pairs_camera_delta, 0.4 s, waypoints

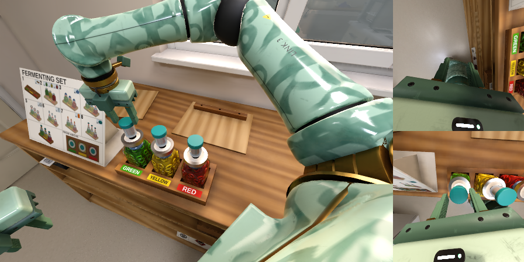R -210 -35 453, 1 60 80, 100 6 -5, 49. L -321 198 297, -12 61 78, 71 -50 50, 40. Base. Head -40 45. Camera 518, 0 -71 -71

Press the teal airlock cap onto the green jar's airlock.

R: position x=+0 y=-7 z=-8 rotation rx=+0.0 ry=+0.0 rz=+0.0 | base forward=+0 left=+0 turn_left=+0.0
